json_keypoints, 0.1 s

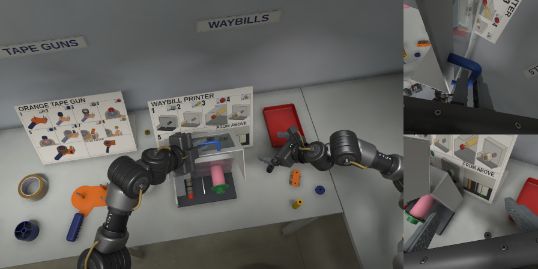R 612 -254 257, 64 30 -71, 43 -90 1, 110. L 657 -5 419, 27 -77 -58, 75 -21 62, 10. Camera 300 134 1293, 40 -15 -90, -40 -92 -2
{"right": {"points": [535.1, -290.9, 342.1, 583.7, -195.9, 257.2, 640.1, -313.0, 257.8]}, "left": {"points": [624.0, 86.7, 489.0, 668.0, -8.3, 428.3, 645.6, -2.1, 409.7]}}

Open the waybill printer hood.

{"right": {"points": [535.1, -290.6, 342.3, 583.7, -195.5, 257.3, 640.2, -312.6, 258.0]}, "left": {"points": [624.1, 86.2, 489.7, 668.4, -7.8, 428.3, 648.1, -2.6, 411.5]}}
